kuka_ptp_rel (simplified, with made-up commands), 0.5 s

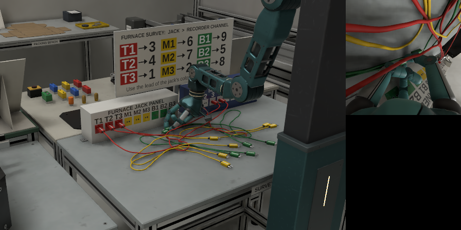R joints 1 13 81 4 -93 -82, 468 105 8, 10 69 -72, 10 71 69, 26, tips 0 30 107, 10 6 148, -20 11 155. Torso joints 783. Base. Camera -836 1017 730, 76 -53 -39, -57 -82 3

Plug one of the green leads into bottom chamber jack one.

PTP_REL {A1 0.06, A2 -1.82, A3 4.16, A4 0.02, A5 -2.26, A6 0.09}
GRIP(10.8)
